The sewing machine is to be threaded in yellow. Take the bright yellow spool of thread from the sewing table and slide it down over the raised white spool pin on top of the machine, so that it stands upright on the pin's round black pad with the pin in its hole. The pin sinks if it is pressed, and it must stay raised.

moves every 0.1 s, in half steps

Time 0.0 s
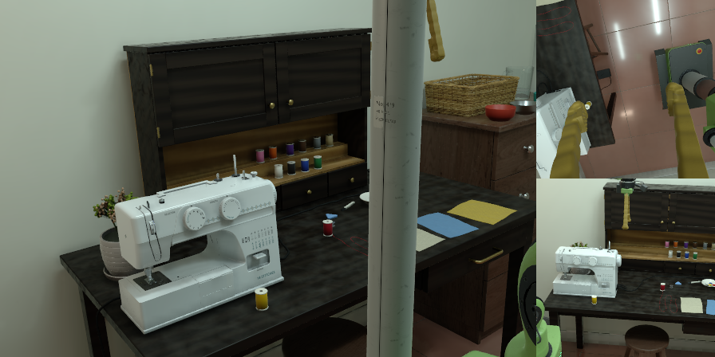C517 R567523509501600500558500419096e572439367

R499498498500500500468
R490510502502494499500
R477530507501486497500
R465552514502478495500
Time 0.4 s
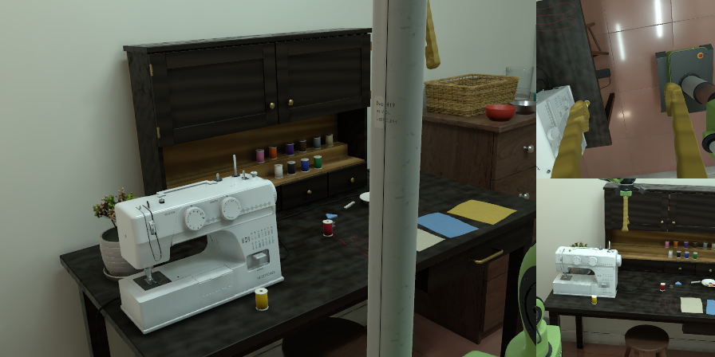C517 R565528510502600501564500423088e572439368

R454572520504470494500
R450582519507464495500
R449584518507464495500
R450586519507464495500
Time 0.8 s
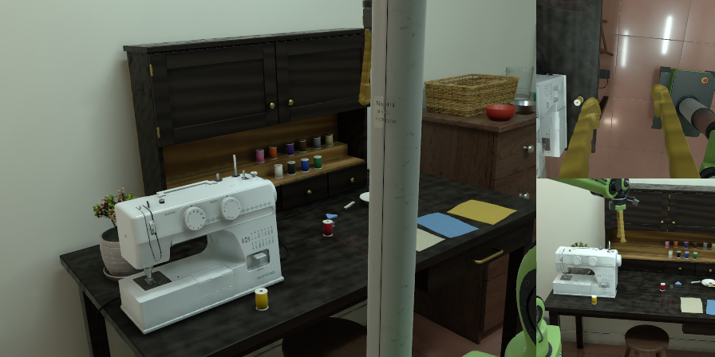C517 R555546514505600506582499442064e570440375

R448586520507464497500
R447588518506464498500
R448588516506464498500
R446588516508464499500
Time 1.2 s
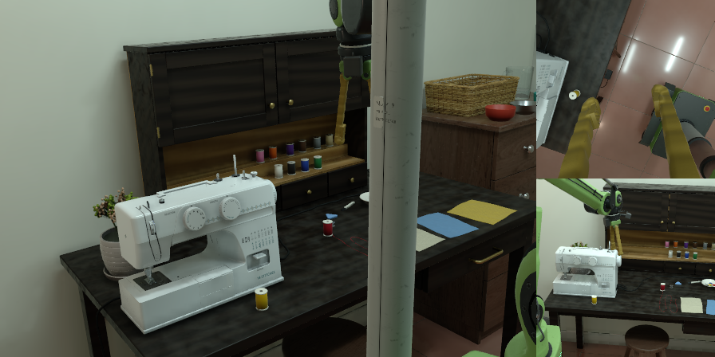C517 R544566519505599513594499467064e566441385

R446588515508464499500
R444590515508464499500
R442590516506464500500
R443588513506464500500
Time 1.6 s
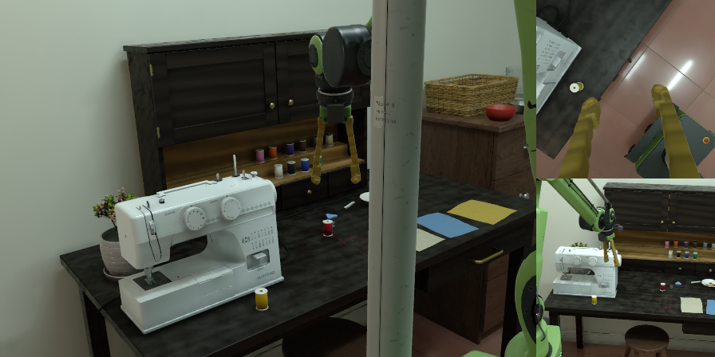C517 R532586522502598519600500493064e561445397

R442588512509464501500
R440588510507464502500
R440588510507466502500
R437588509507466502500
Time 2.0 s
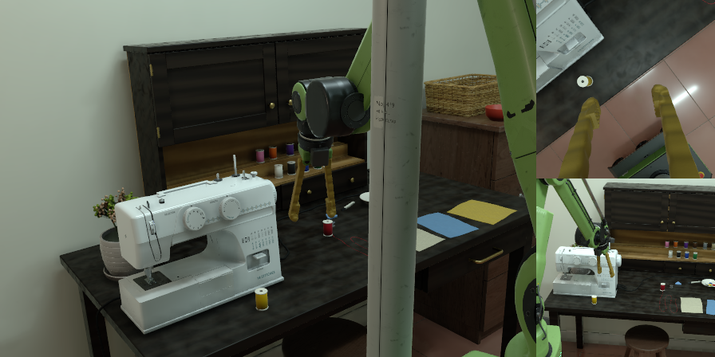C517 R521603524496597524599500517064e554452411

R438586507508464503500
R438586505506464504500
R438588505505466502500
R441582503505468502500
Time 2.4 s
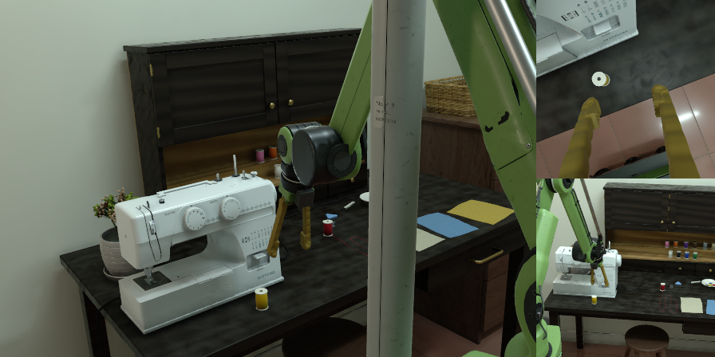C517 R506625526487595528589499545064e545462425

R445570502504472505500
R456556502503476503500
R465546503503482503500
R475532501501486502500
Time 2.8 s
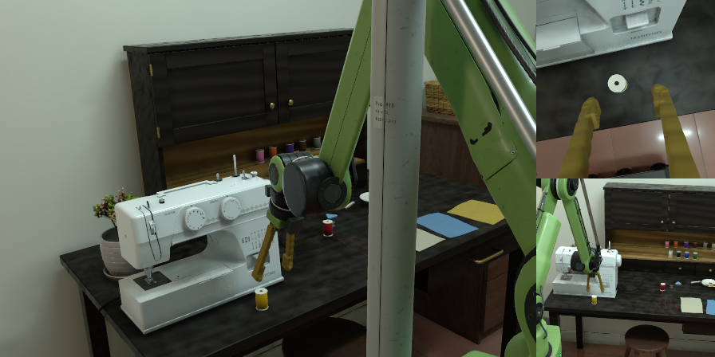C517 R497637527480594528581500559064e539471435

R483520500501490502500
R490510497
hold
hold
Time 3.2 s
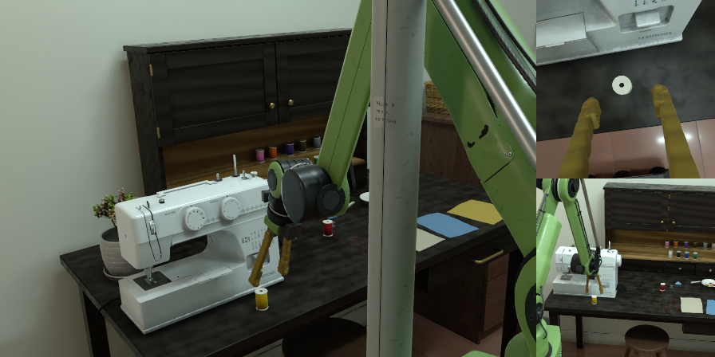C517 R495639527479594527579500562064e537473437

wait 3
R497498499
hold
hold
R496500500
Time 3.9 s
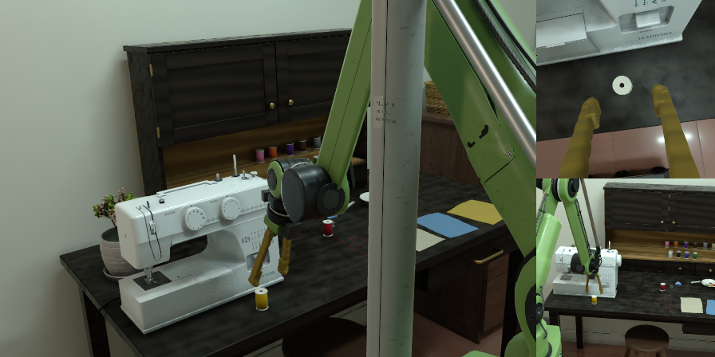C517 R495639527479594527579500562064e537473437

R491510505
R485524512
R480534516
R479540517
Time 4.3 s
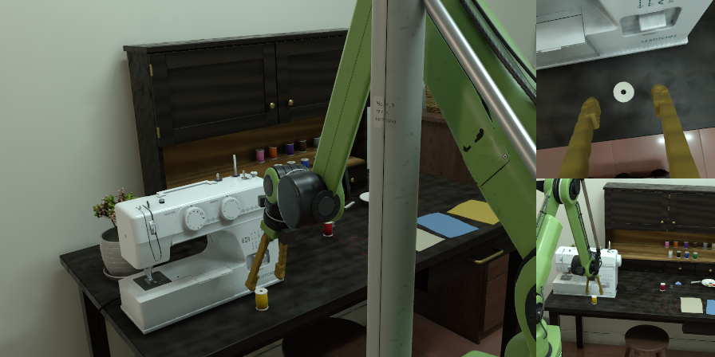C517 R493644529479594527579500562064e535477440

R480544516
R486546514499500498500
R492540507
R494532502
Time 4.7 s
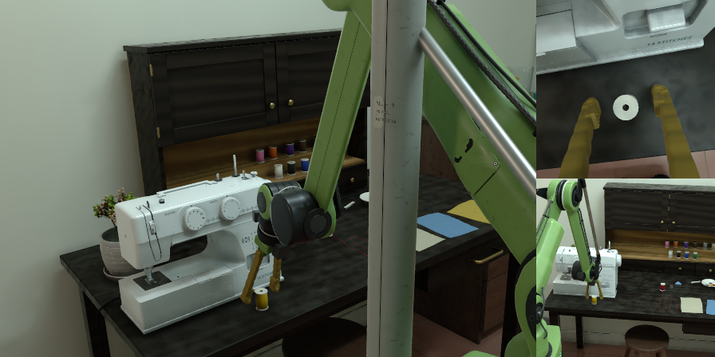C517 R490652532479594527579500562064e531486447

R496520500
R497510499
hold
R500502500
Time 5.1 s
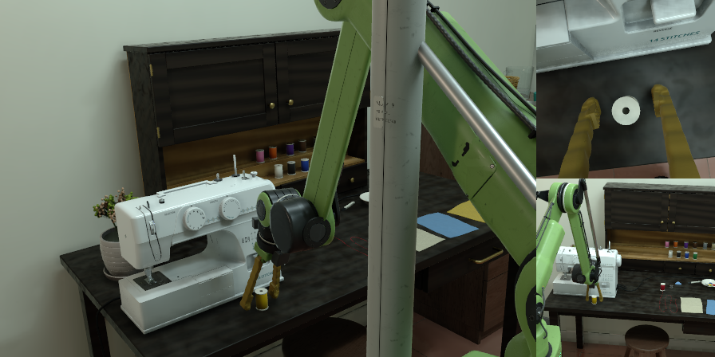C517 R489657532479594527579500562064e530488448

hold
hold
R497498499500500500460
R497498499500500500460
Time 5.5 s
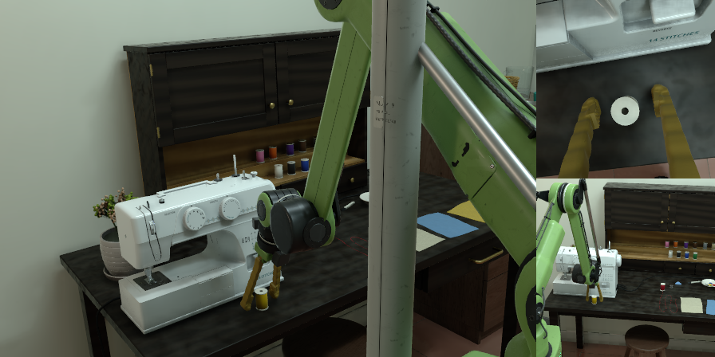C517 R489657532479594527579500562064e530488448

R497500499500500500460
hold
R499498498500500500460
R499498498500500500460
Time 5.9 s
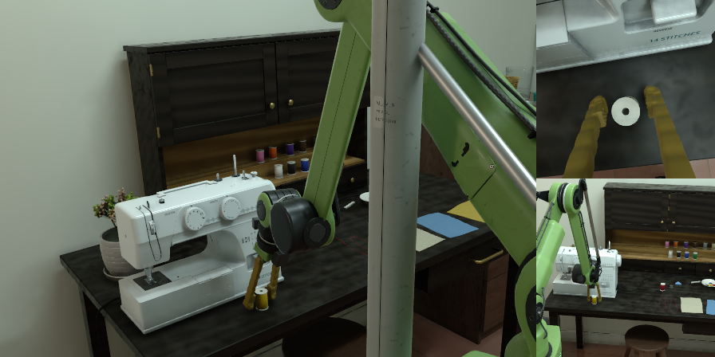C517 R489657532479594527579500562042e530488448

R499498498500500500460
R498500501500500500467
hold
hold
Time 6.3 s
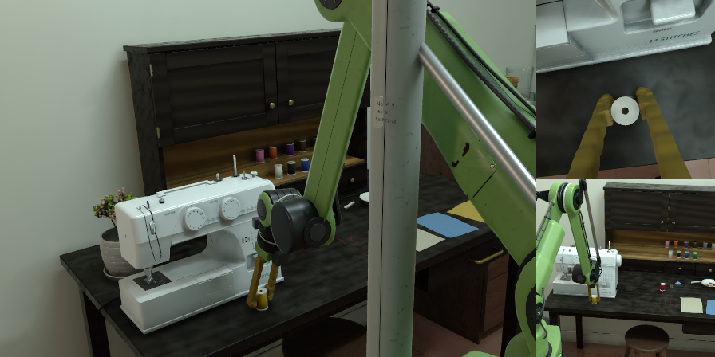C517 R489657532479594527579500562027e530488448

R499496498
R499484498
R497466499
R497442499
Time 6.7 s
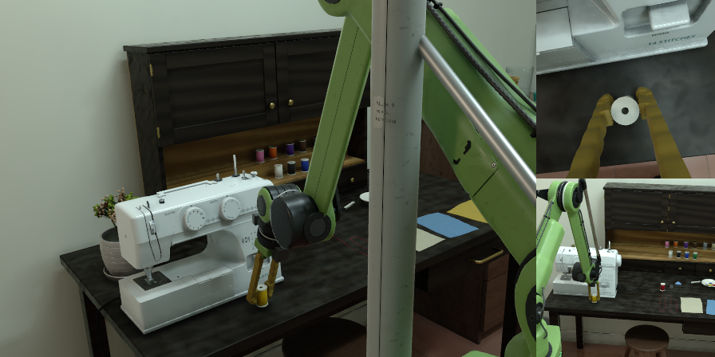C517 R489653532479594526579500562027e531486447

R499424498
R499406498
R498396501
R498392501
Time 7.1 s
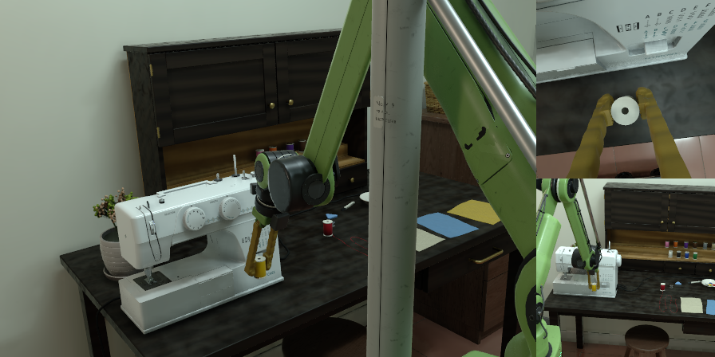C517 R489634532479594526579500562027e536473436

R499392503
R499390503
R500390504
R498392507
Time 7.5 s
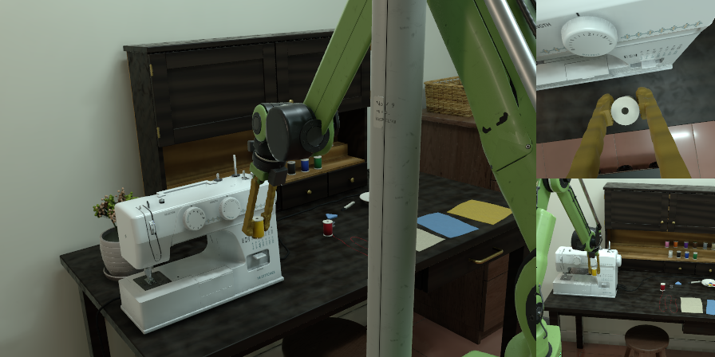C517 R490610533479594526579500562027e543460422

R497392510
R497392514
R495394521
R491398533
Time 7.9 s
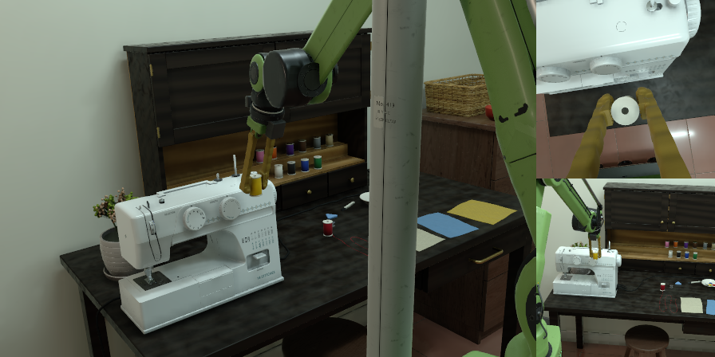C517 R490589536479594526579500562027e548453411

R488404546
R482420565
R475440580
R468464594
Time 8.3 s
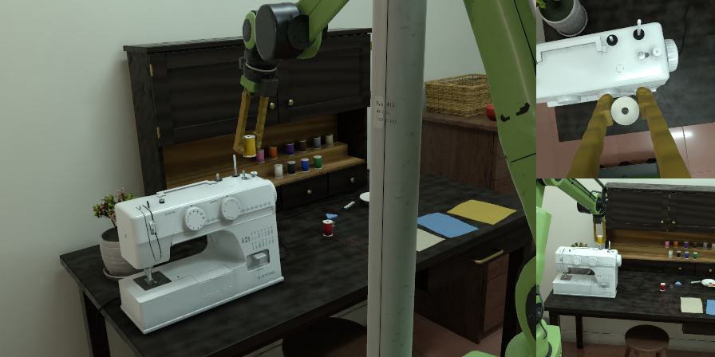C517 R487570547479594526579500562027e548454413

R463482598
R464496591
R468502579
R475504563
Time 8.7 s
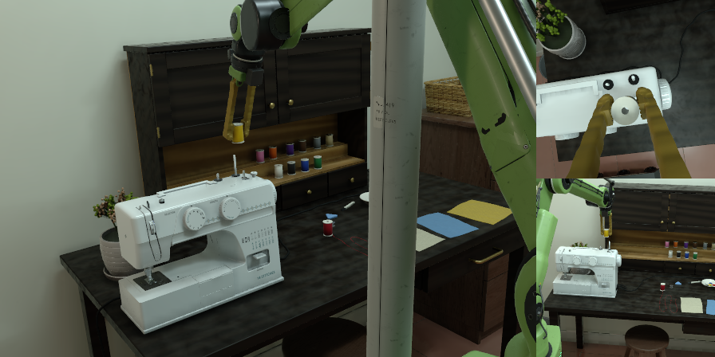C517 R479567569479594526579500562027e542464427

R480506548
R486504531
R490502519
hold
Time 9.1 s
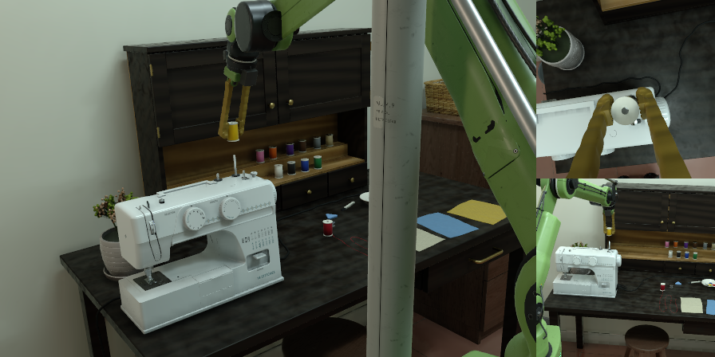C517 R476568577479594526579500562027e540470434

hold
hold
hold
R497510499
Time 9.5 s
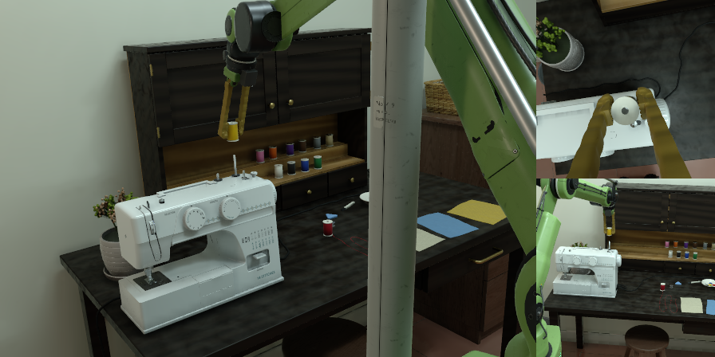C517 R476568577479594527579500562027e540470434

R499520498
R499526498
R499528498
R497524499
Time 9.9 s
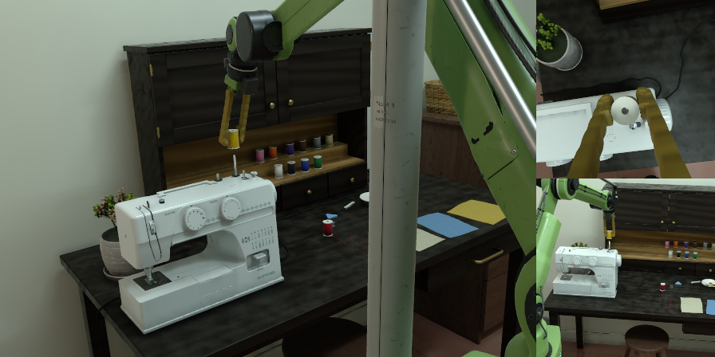C517 R476573577479594527579500562027e539471435

R497520499
R499512498
R499504498
hold
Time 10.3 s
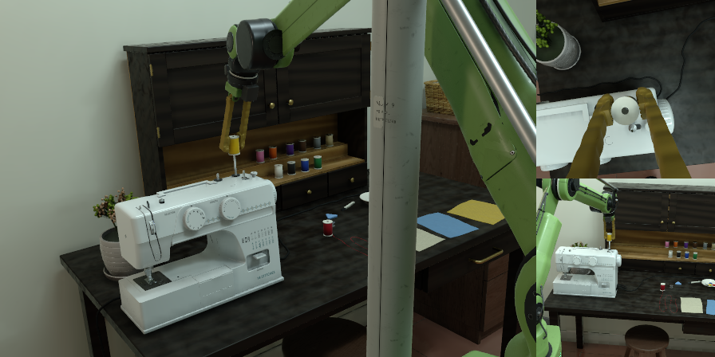C517 R476576577479594527579500562027e539472436

hold
R497500499
R497502499
R497504499
hold
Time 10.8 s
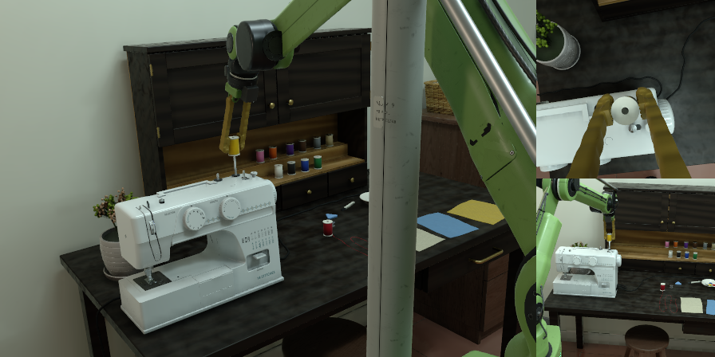C517 R476577577479594527579500562027e539472436

R497502499
R497504499
R497506499
R499508498
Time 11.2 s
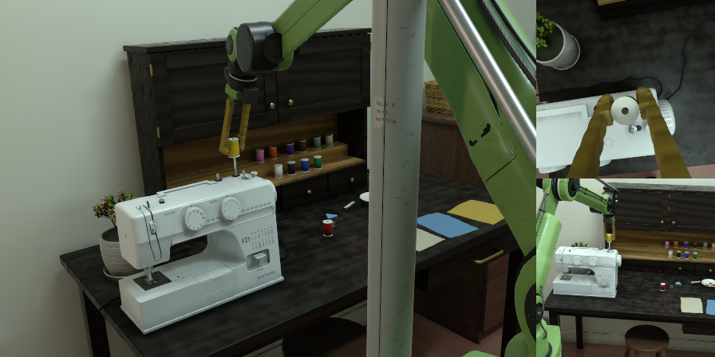C517 R476578578479594527579500562027e539472436

R499512498
R499520498
R497526499
R497530499
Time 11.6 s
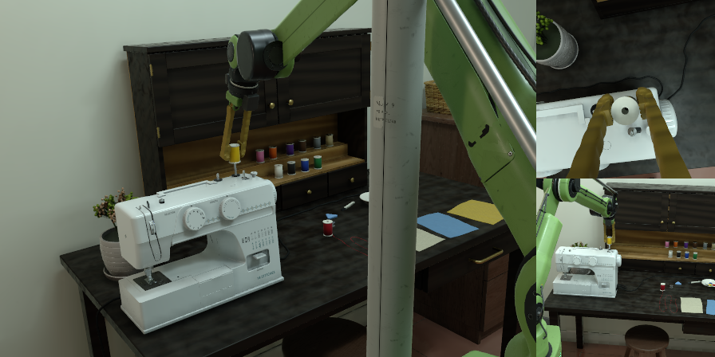C517 R476582577479594527579500562027e538473437

R497532499
R499528498
R499520498
R499514498
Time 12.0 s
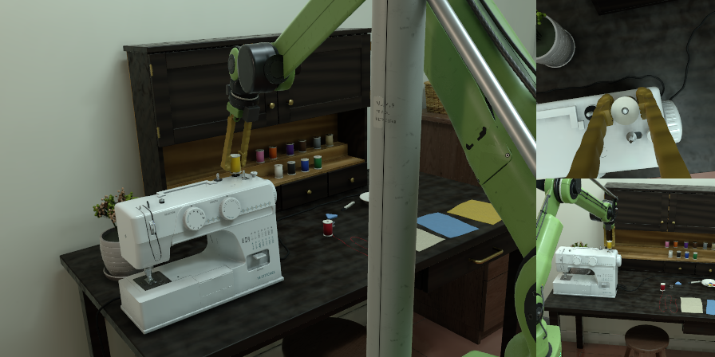C517 R476589578479594527579500562027e537475439

R497508499
R497504499
hold
hold
R497500499500500500523
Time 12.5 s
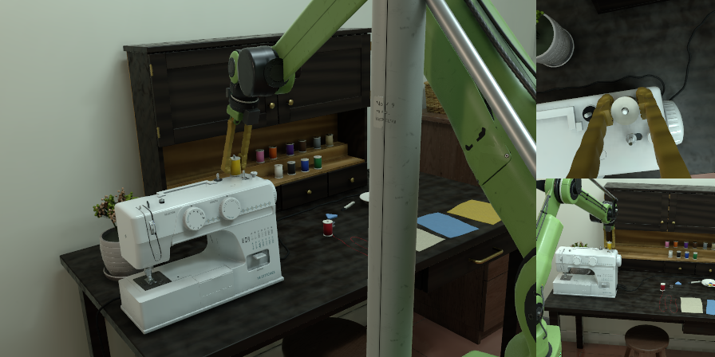C517 R476590578479594527579500562027e537476440

hold
hold
hold
hold
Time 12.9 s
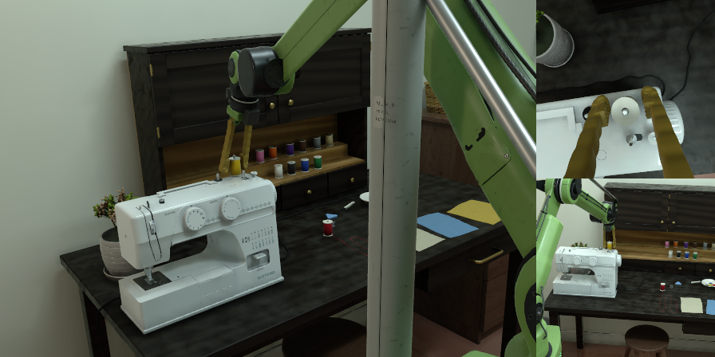C517 R476590578479594527579500562044e537476440

hold
R499496498
R502478493
R506456489
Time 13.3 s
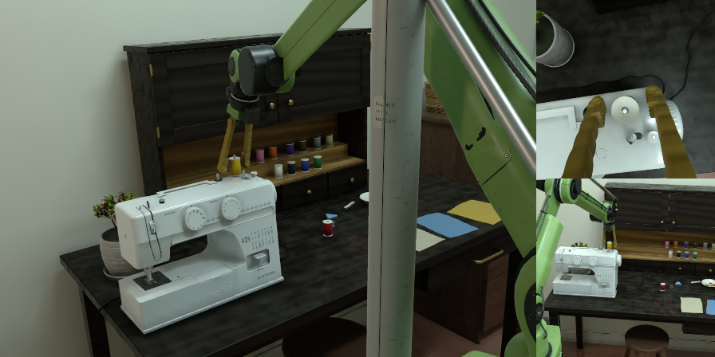C517 R476588577479594527579500562050e538475439

R513434478
R520420469
R529416459
R533422453
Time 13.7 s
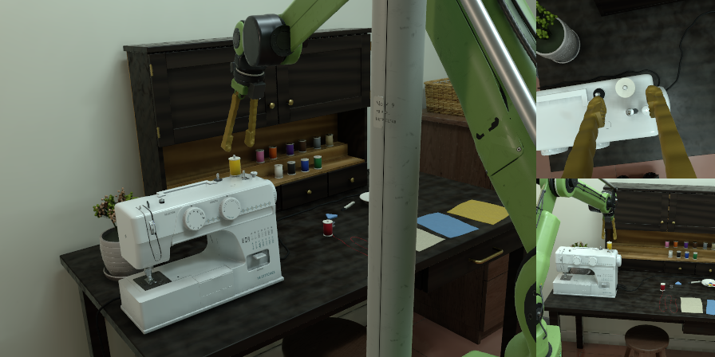C517 R481572571479594527579500562050e542466430

R530438456
R522456464
R511478479
hold
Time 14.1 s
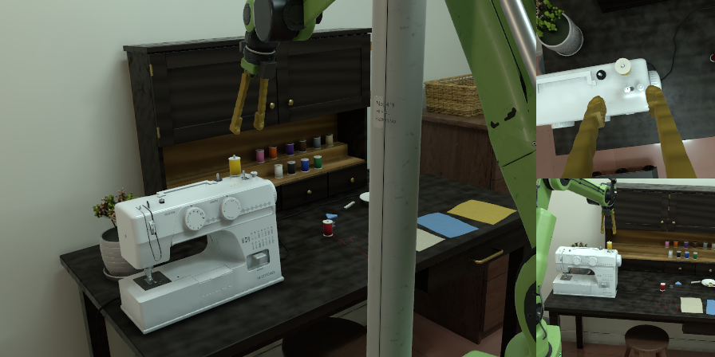C517 R487562564479594527579500562050e547458421

hold
hold
R497498499
R497498499
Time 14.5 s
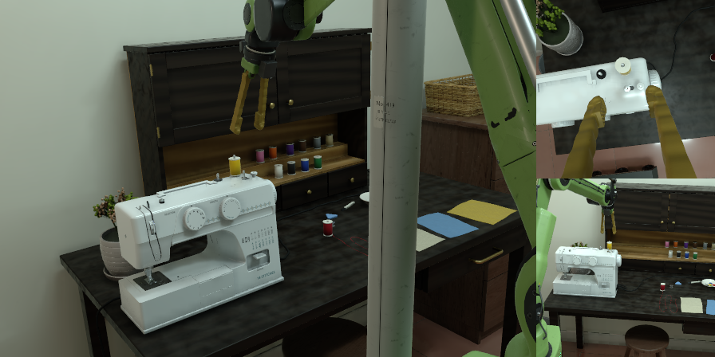C517 R487563564479594527579500562050e547458421

hold
hold
hold
hold
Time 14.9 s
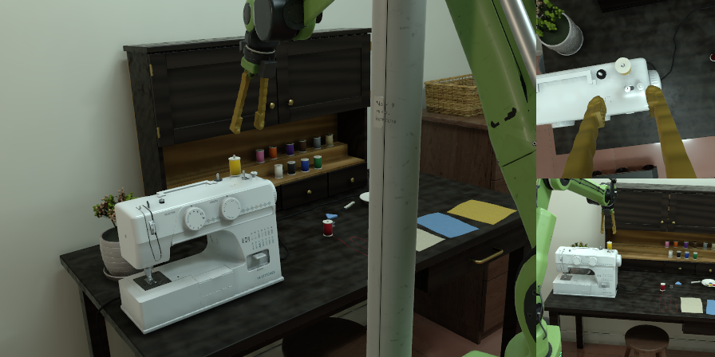C517 R487562564479594527579500562050e547458421

hold
hold
hold
hold
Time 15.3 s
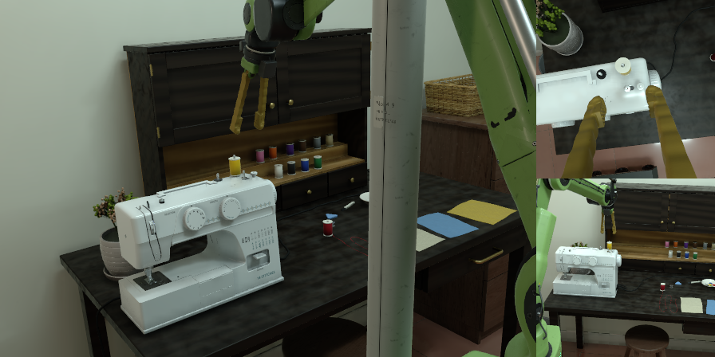C517 R487562564479594527579500562050e547458421

done
